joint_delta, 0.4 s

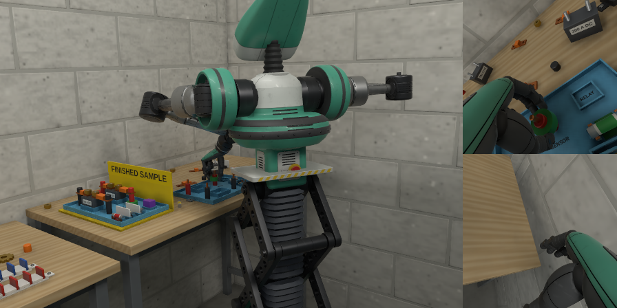R joints 81 97 -81 129 -118 61 -131, 417 -373 192, 0 0 -100, 98 -17 0, 96, tips 15 -12 123, 21 106 124, 4 106 125, -13 107 122, -28 104 102. L joints 88 29 -113 116 42 -91 127, 416 78 42, 1 1 -100, -86 -51 -1, 33, tips 15 -22 124, 24 -69 125, 6 -69 125, -10 -43 55, -22 -42 51. Torso joints 325. Base. Camera -1257 651 502, 91 -36 -20, -37 -93 -3

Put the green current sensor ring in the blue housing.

R500499500500500501501500 L488497493489486507504485t501486497i499506499m500507498r500501500l500500500 B500500500
